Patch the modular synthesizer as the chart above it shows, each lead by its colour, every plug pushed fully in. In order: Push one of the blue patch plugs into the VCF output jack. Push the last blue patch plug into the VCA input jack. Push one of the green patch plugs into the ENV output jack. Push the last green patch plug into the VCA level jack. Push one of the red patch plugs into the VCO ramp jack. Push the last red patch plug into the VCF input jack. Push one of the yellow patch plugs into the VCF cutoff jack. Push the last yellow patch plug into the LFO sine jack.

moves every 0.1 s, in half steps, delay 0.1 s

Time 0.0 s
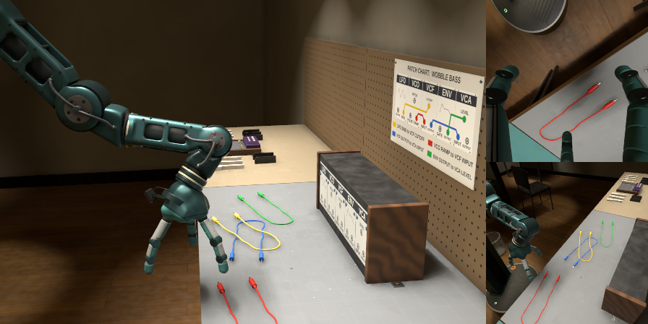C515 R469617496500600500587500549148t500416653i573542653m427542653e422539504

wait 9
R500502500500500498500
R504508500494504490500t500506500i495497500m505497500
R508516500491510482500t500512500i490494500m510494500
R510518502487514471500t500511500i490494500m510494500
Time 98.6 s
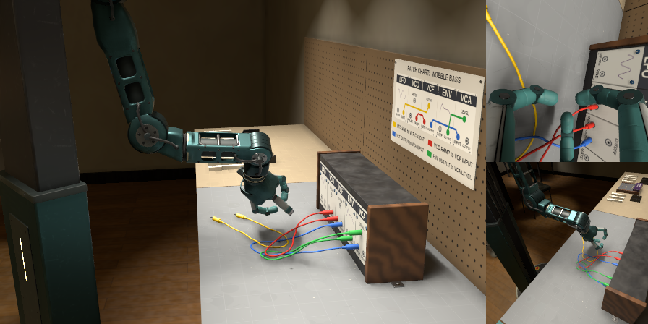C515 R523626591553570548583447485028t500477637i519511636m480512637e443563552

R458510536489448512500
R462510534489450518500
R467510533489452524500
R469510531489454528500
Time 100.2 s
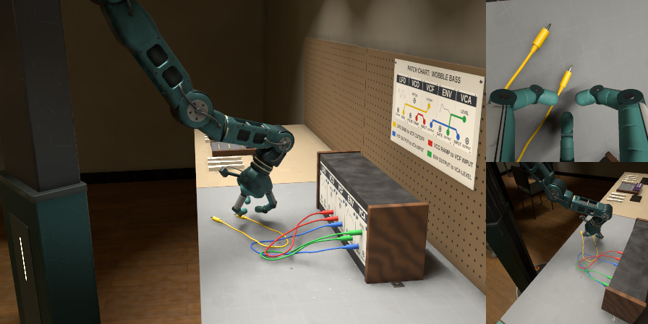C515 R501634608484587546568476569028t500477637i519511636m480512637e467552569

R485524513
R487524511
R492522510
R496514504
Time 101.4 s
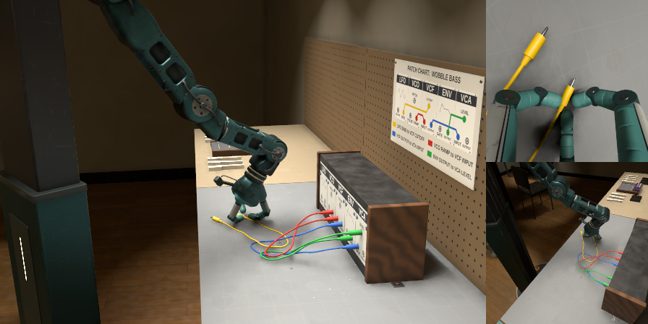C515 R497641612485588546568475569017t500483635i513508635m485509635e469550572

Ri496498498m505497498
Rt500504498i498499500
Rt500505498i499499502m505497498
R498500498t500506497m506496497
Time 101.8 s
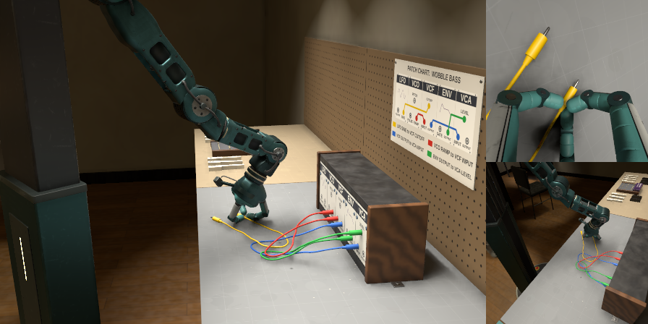C515 R497642611485588546568475569008t500486635i507504631m488507634e469550572

R496494498
R498486498t500507497i499499502m507495496
R500478498t500504498i500500502m504497497
R502472498m504497497
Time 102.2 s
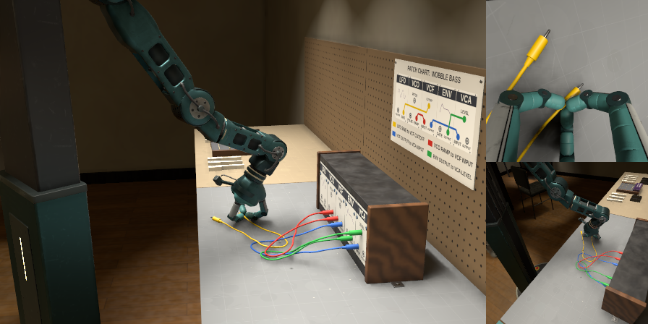C515 R497640611485588546568476569005t500487635i507504633m490506635e467551571

R500474496t500503499i498499499m504498498
R500478498
R500484498
Ri498499499m505497497
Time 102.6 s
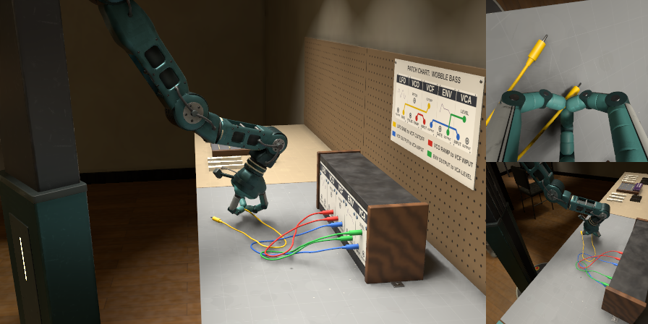C515 R497635610485588546568476569003t500489635i506504633m490506635e464554569

Rt500503498
R500500500
Rt500504498i498499499
R500498500500502500500
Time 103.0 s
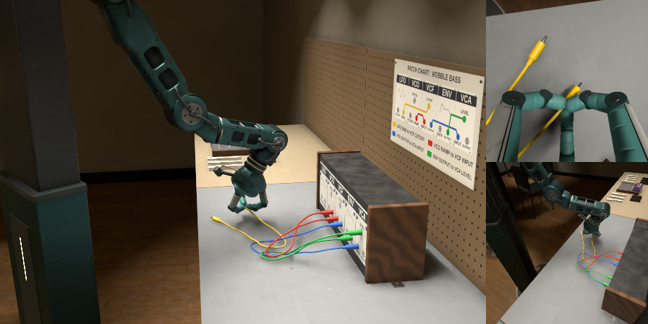C515 R497634610485588546568476569002t500489635i506503633m491505635e463554568

R504492498504510498500
R510488492506520496500
R515484485508528490500
R521480477509536484500
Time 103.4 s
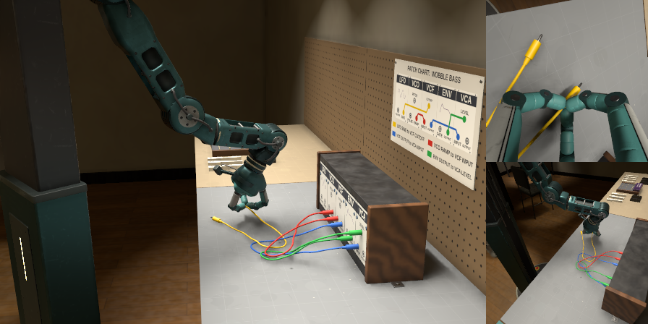C515 R498632610490587549573473563002t500489636i506503633m491505635e461556566

R525480469509542478500i497498499
R528478465509546476500
R532478461509548478500
R536480460509550480500
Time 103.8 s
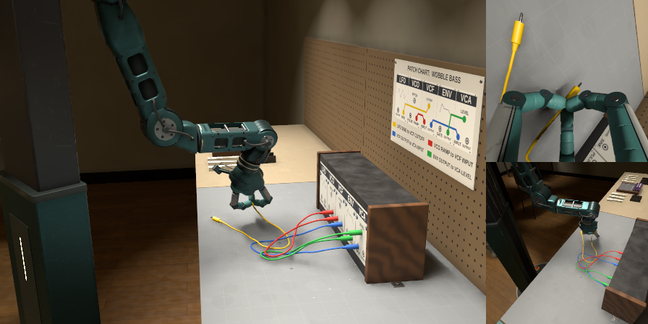C515 R504628604518583553583459537002t500489636i506503633m491505636e448561558

R538482458509552484500
R540482456509552488500
R544482454510552492500
R546484454510554492500
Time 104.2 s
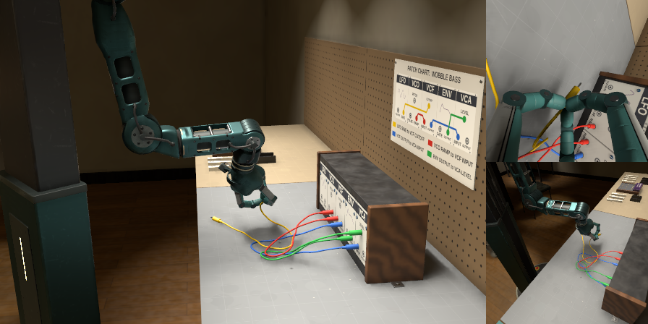C515 R513623594546576546585447501002t500489636i506503634m491505636e438563553

R548484454510554494500
R550484452512554497500
R552486452514552501500
R554488454516552501500
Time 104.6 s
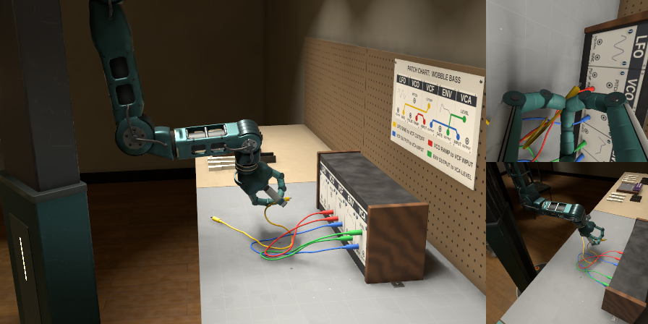C515 R524619584564571529576446464002t500489636i506503634m491505636e435564551

R558492456518552503500
R560492459518550503500
R556494466518544505500
R549498476516538505500
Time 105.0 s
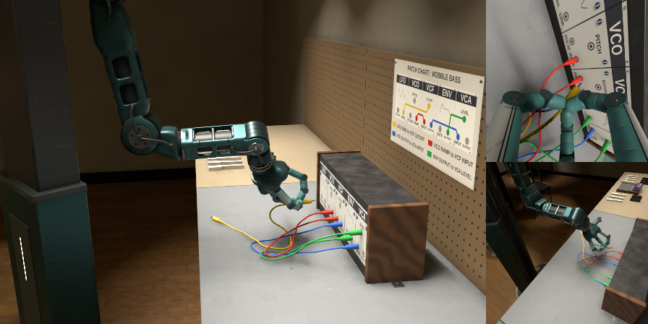C515 R537617573571569512556454431002t500489636i506503634m491505636e440563551

R541502486514530507500
R530502493510520506500
R516500499506510502500
R504500500
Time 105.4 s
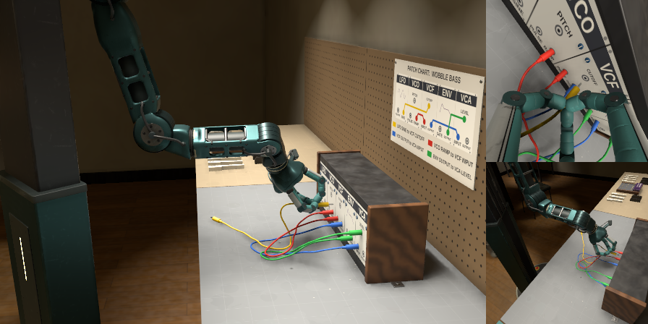C515 R546617570569572503540465416002t500489636i506503634m491505636e448562551

hold
hold
R506502500500496496500
R514504501500494494500
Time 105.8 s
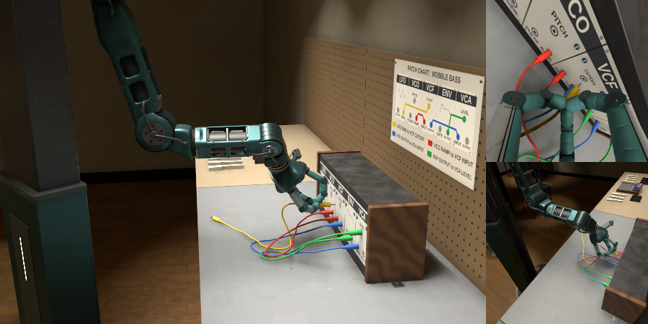C515 R547617569569572503539465415002t500489636i506503634m491505636e448562551

R514506499
R510506498
R508504498
R508502498
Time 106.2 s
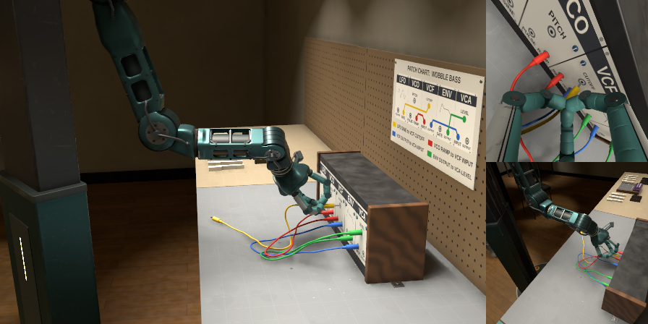C515 R549618569571570505540465416002t500489636i506503634m491505636e450561551

R510500500
R512498503
R510498502
Rt500505497i496498498m507496495
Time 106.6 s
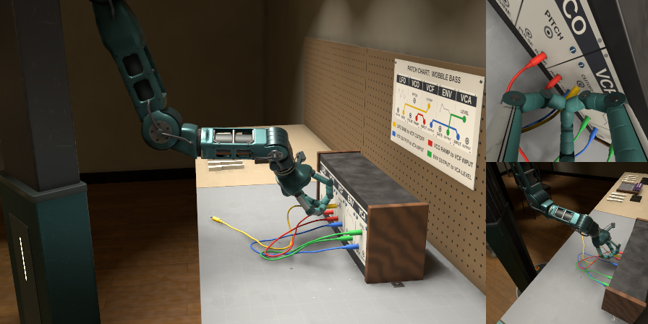C515 R551619569571570505540465416002t500489636i505503633m490506636e452560551

Rt500506497m508495495
Rt500506496i495497497m508495494
Rt500508495i494496496m510494493
R512498501t500511492i489494491m514492488
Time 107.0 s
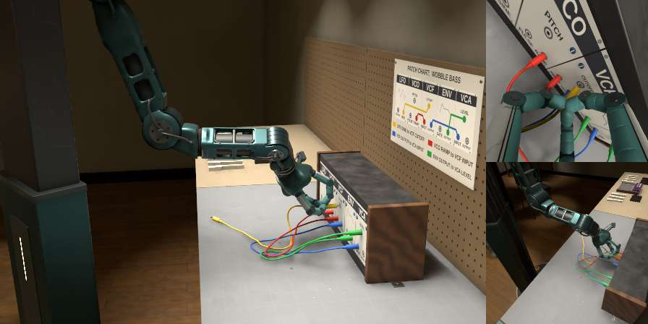C515 R551619569571570505541465416002t500489636i505503633m490505636e452560551

R518498501m515491488
R522498503t500512492
R522498503
R524496501
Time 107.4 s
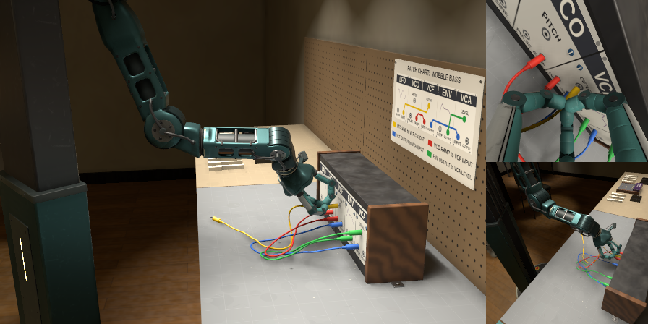C515 R552619570571571505541465416001t500489636i505503633m490505636e454560551

R528496501
R534496501
R536496502
R536496500
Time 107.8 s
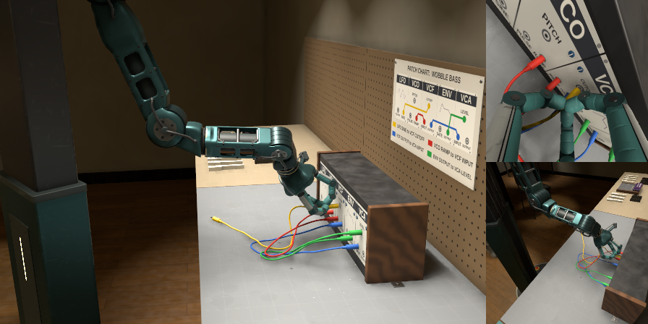C515 R552619570570571505541465416001t500489636i504502632m490506636e456559551

hold
hold
R540494502t500514490i487492489m518490484
R544494502t500515489m519489483
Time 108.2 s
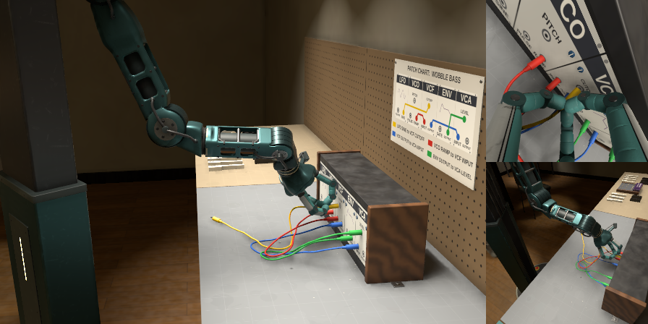C515 R553619570570571505541465416001t500489636i504502632m490506636e456559551

Ri486492489
hold
hold
R546496502t500518487i484491485m522487479
R550496502i483490485
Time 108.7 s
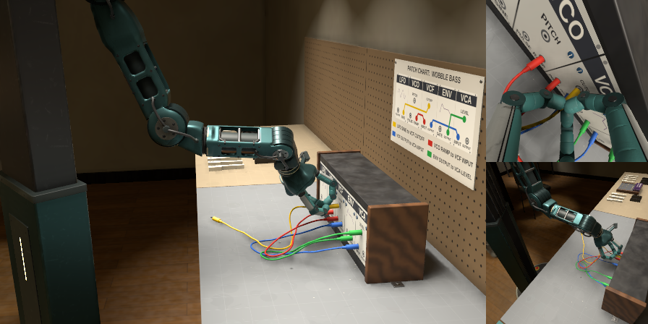C515 R553619570570572505542465416001t500489635i504502632m490506636e457559551

R552494502m523487479
hold
hold
Rt500518487
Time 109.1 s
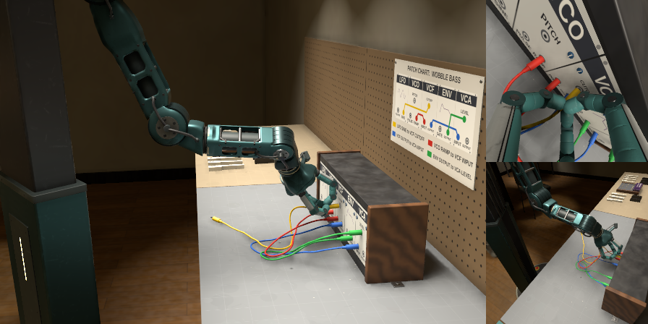C515 R554619570570571505541465416001t500489635i503502631m490506636e458558551

Ri485491487m522487480
R536500502
R524500501i484491485m523487478
R510502500
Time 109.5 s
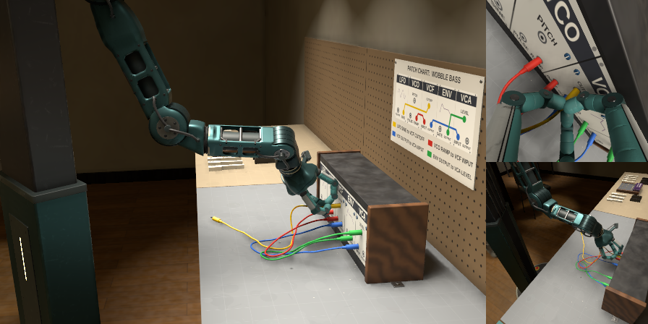C515 R554619570570571505541465416001t500489635i503502631m490506636e458558551

R498504500
R492504502
Rt500518486
Ri483490484m523487477
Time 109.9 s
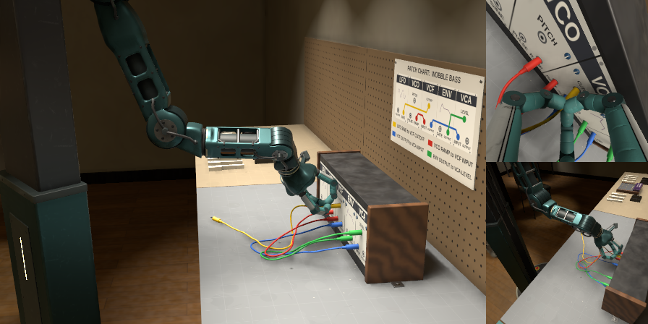C515 R554619570571570504540464416001t500489636i503502632m490506637e454560551

Rt500518485
Rt500519485i483490483
Rt500517487i485491486m521488479
R496504500t500508493i495497494m512493489
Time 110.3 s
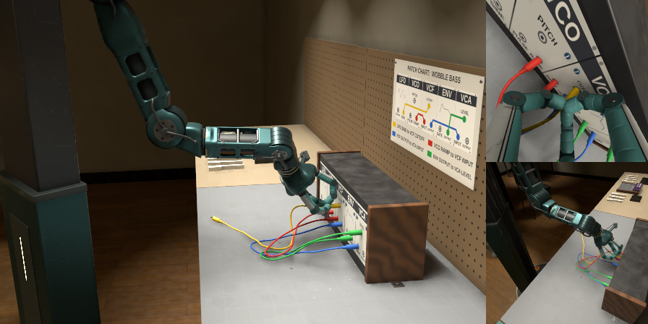C515 R553619570572570504540464416000t500489636i503502633m490506637e454560551

R496502500t500498499i507504502m500500497
R498502500t500494500i511506504m495503500
R498500500t500494501i510506504m494504500
R496498500t500495501m493504501
R496498500i504503502m497501501
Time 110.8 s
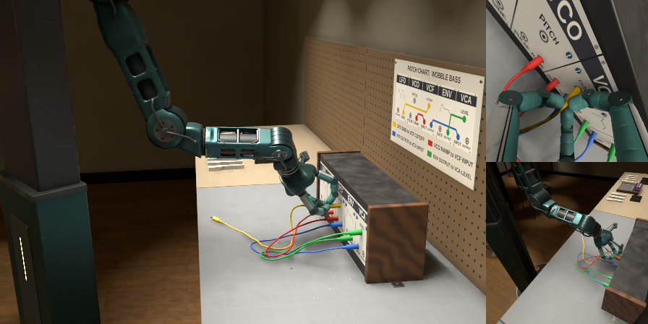C515 R553619570571570505540465416012t500485636i511506635m487507636e454560551

R494498500
R494498500i501500500m501499500
hold
hold
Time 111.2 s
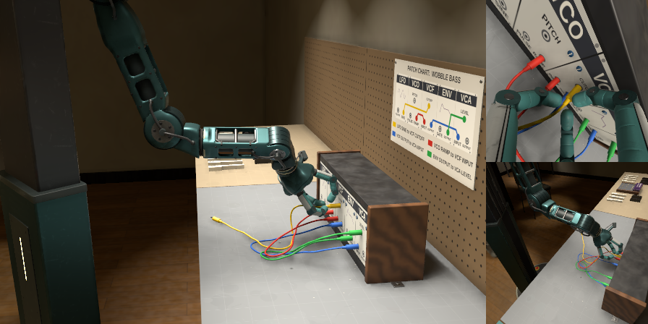C515 R552618570571570505540465416018t500483636i515509637m484509637e453560551

R500500500
hold
R492498500496496496500t500495500i505503500m495503500
R478492499492488492500
R456490502486478489500
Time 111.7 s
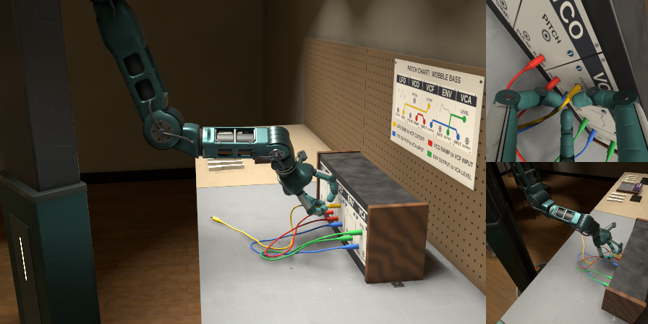C515 R551618570572569505541463416019t500482636i516509636m485509636e452561551

R436490505481468487500
R417494510475460485500
R405498516473456485500
R399502520472452489500
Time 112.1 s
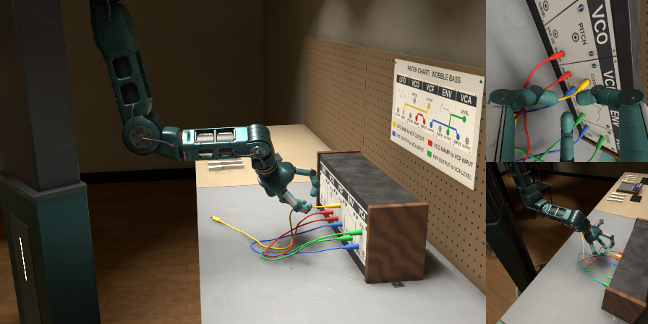C515 R538616571576564512554448433029t500478636i520511636m480511637e438563550

R401506522472450493500
R409508522474448495500
R415510524474446497500
R423512525476446499500
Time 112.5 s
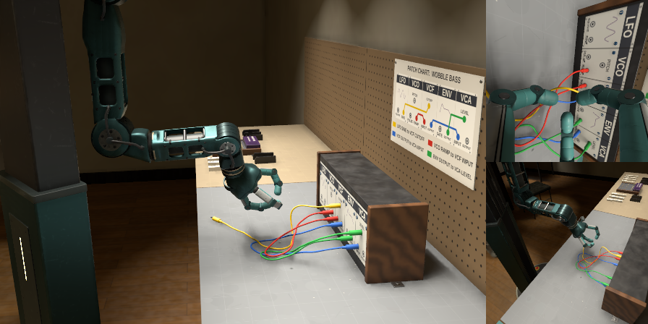C515 R517617576573562528568434469029t500478636i520511636m480511637e421564550

R429512527478446501500
R437512527480446501500
R445514528482446503500
R451514528484444505500
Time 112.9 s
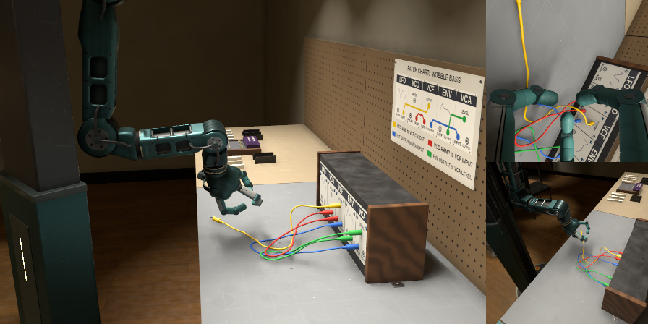C515 R501619582559568544572432510029t500478636i520511636m480511637e415563548

R459514528484444505500
R465514529484444507500
R471516529486444509500
R477516529487444513500
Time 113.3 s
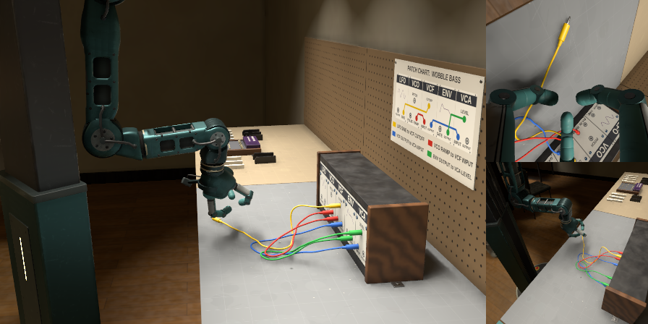C515 R491623589535576554563438547029t500478636i520511636m480511637e418564548

R483516529487446515500
R489518530485446515500
R493520530487444513500
R497522528487446513500
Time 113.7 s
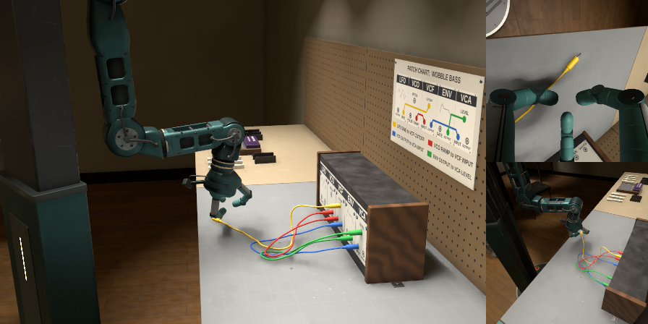C515 R486627595503584554543450575029t500478636i520511636m480511637e430564551

R501524528485446517500
R503524524485452519500
R503520520483462521500
R499514512481472519500
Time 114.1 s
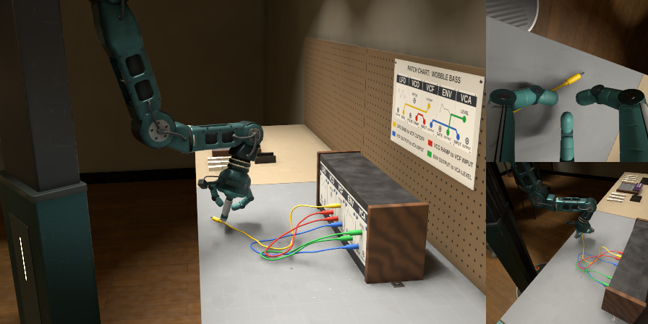C515 R484632600473587541515462591029t500478636i520511636m480511637e446561561

R496504506479482513500
R492500502484490507500
hold
hold
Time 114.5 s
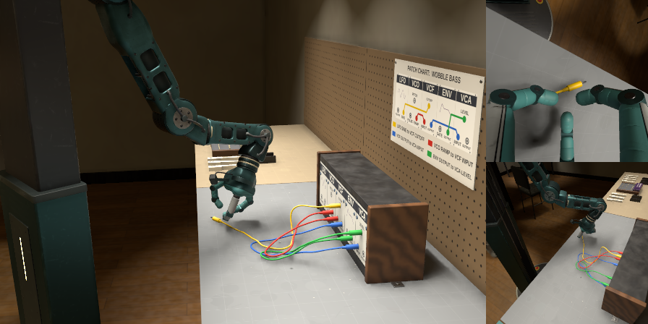C515 R483634602458588524504475597029t500478636i520511636m480511637e457556570

R500500500500500500500
hold
R502500500
R496504504
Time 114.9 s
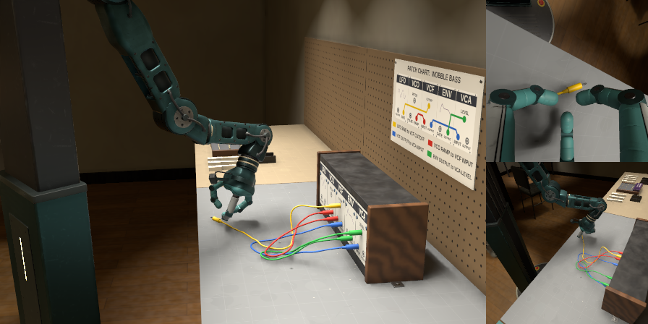C515 R483634602458588523504476597029t500478636i520511636m480511637e457556570

R484514509
R476520511500498500500
R478524511
R482524509
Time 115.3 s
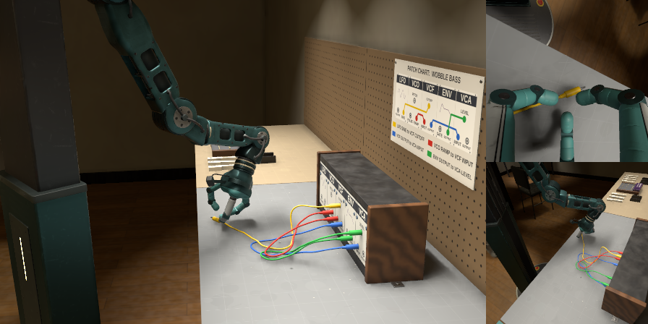C515 R480636603458588523503476597029t500478636i520511636m480511637e456557571

R488522507
R492516506
R496510504
R500506500t500505500i496498500m504498500
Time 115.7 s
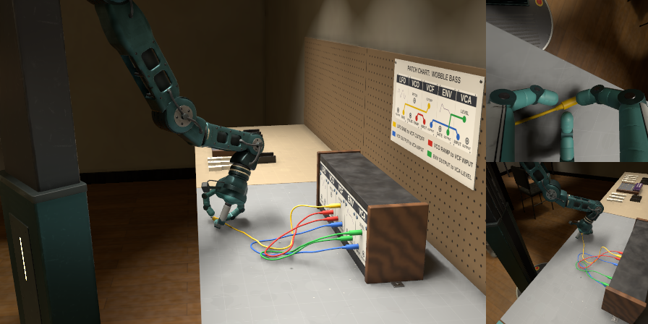C515 R477641605458588523503476597029t500478636i520511636m480511636e456556572

R502506498
R502508498500500502500i496498500
R502508496t500500499i498499499m501499500
Rt500502498i495497497m504498498
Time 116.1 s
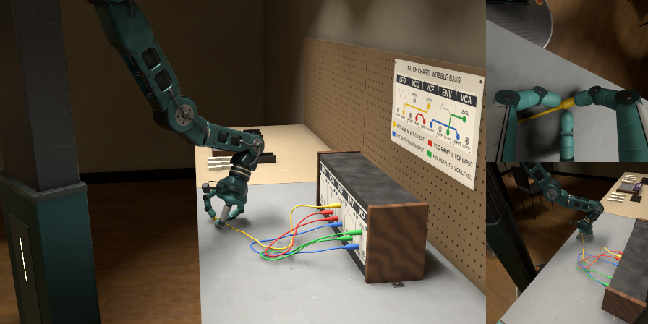C515 R478641605458588523503476597021t500482636i516510636m483510636e457555573

R500508496t500505497i493496495m507496496
Ri493496495m508496495
Rt500505499i495497497
Rm505497498
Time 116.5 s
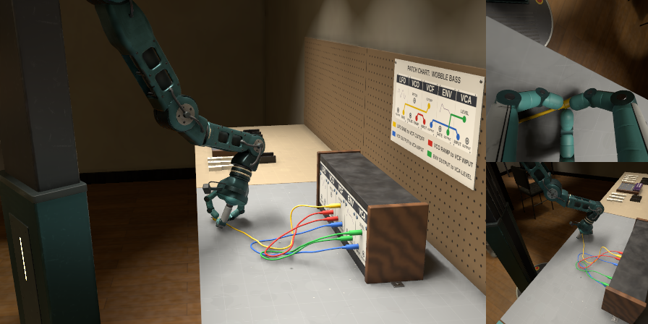C515 R478642605458588523502476597010t500485633i510506632m488507633e457555573

Rt500504499m504498500
Ri497498501m504498500
R498498500t500504498
R498492498
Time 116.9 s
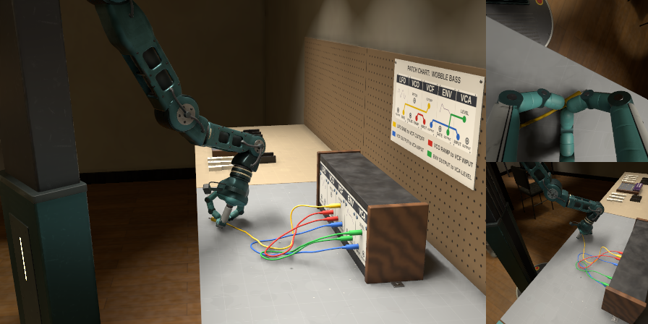C515 R478642605458588523503476597005t500487634i508504631m490506632e457555573

R500486498t500506497i498499500m505497497
R502478498t500504499i500500502m503498499
R502474498m504498499
R502474498t500503499
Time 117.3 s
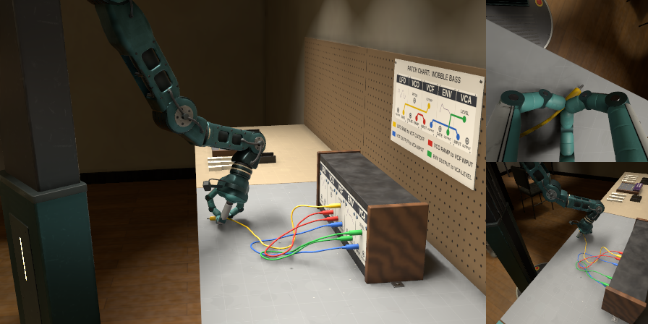C515 R478639604457587523503476597003t500489635i506503632m490506634e456556572

R502478498t500504498i499499500m505497497
R500484500
R500492500
hold
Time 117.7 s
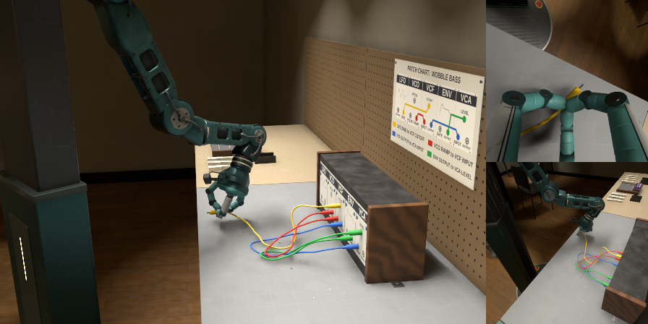C515 R479634604457587523503476597002t500489635i506503633m490506635e454557570

hold
R502500502508502494500
R502502504517508487500
R498496502519518479500
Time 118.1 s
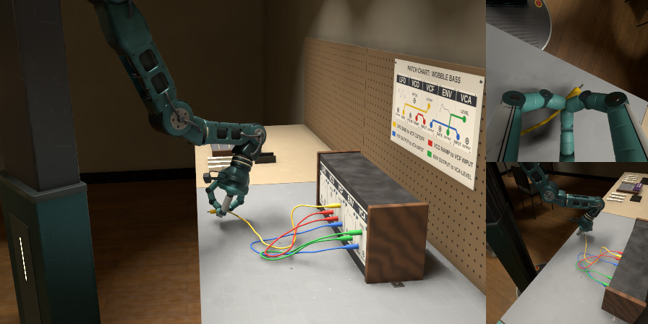C515 R479634604459588525503474596002t500489635i506503633m490506635e453558569

R494488500515530475500
R490484498511542474500
R492486498509550476500
R498488498511550476500
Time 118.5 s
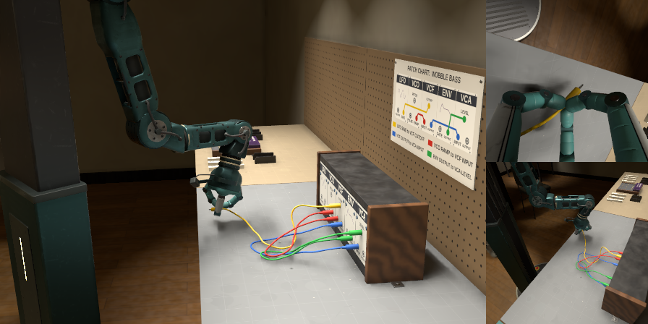C515 R479632605482589541517462591002t500489635i506503633m490506635e440563559

R504492498515550477500
R512494499517552477500
R518496499517552479500
R526496499517552485500
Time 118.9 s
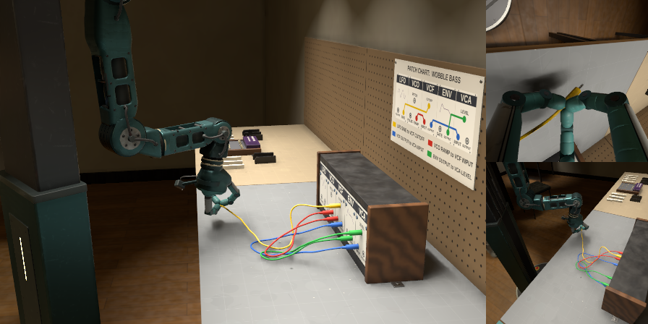C515 R480630605515585551541448575002t500489635i506503633m490506635e426564550

R532496501517554489500
R542498504516556491500
R548500506518556493500
R554498504518556497500
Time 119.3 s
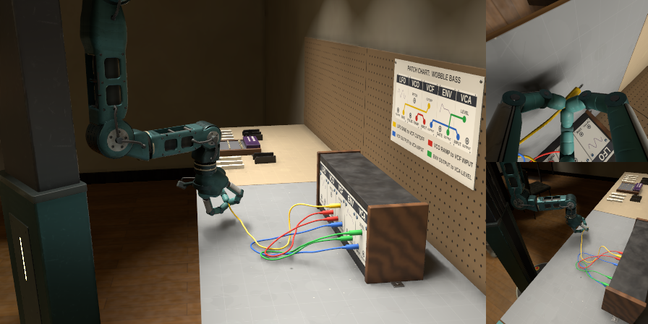C515 R488629605544576548560435547002t500489635i506503633m490506635e422564546

R558498505518554499500
R564498507518554499500
R568498507518556501500
R572498507520554503500
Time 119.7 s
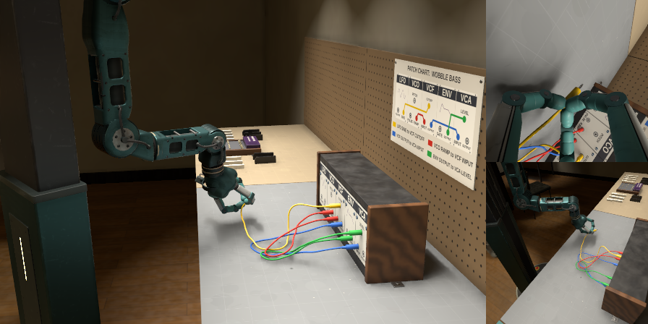C515 R501628606563569536571430509002t500489635i506503633m490506635e425564549

R576498507520554505500
R580498507520554507500
R584498510520554507500
R584500510520554509500
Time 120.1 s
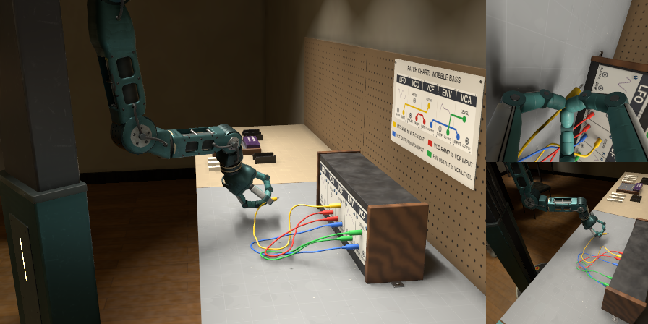C515 R518628607572567518569434470002t500489635i506503633m490506635e435564556

R582500510520552511500t500505497i497498499m507496496
R574500507520546511500t500506497i496498498m508496495
R564500505516540511500
R546500504512532511500t500507496i496498497m508495494
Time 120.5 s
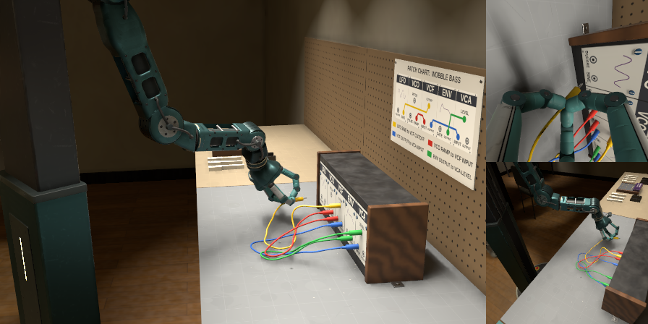C515 R536628609570571500555446437002t500489636i505503633m490506636e450560564

R530500503510522506500
R514500501506512504500t500506496i497498498m507496495
Rt500505497i498499499m506496496
hold
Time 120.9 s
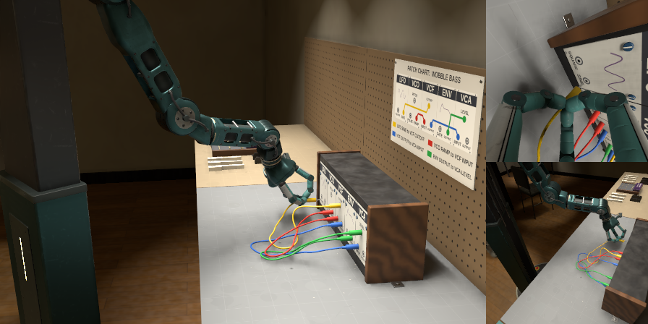C515 R543628609565575493545454424002t500490636i505503633m491505636e459556568

hold
R506504500498500496500
R512506499498502492500
R512506499
